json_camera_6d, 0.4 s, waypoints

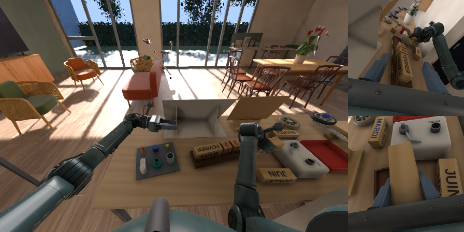R 456 143 573, 74 41 53, 23 59 -78, 48. L 1 44 592, 99 10 7, 4 30 -95, 68. Base. Camera 584, 0 -79 -61
{"right": {"position": [0.456, 0.143, 0.573], "rotation": [0.630, -0.696, -0.345, 0.225, 0.589, -0.776], "gripper": 0.048}, "left": {"position": [0.001, 0.044, 0.592], "rotation": [0.120, -0.949, -0.292, 0.040, 0.298, -0.954], "gripper": 0.068}, "base": [0.000, 0.000, 0.000]}

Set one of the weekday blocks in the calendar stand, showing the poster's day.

{"right": {"position": [0.449, 0.131, 0.611], "rotation": [0.651, -0.685, -0.327, 0.220, 0.583, -0.782], "gripper": 0.038}, "left": {"position": [0.001, 0.044, 0.591], "rotation": [0.120, -0.949, -0.292, 0.039, 0.298, -0.954], "gripper": 0.068}, "base": [0.000, 0.000, 0.000]}
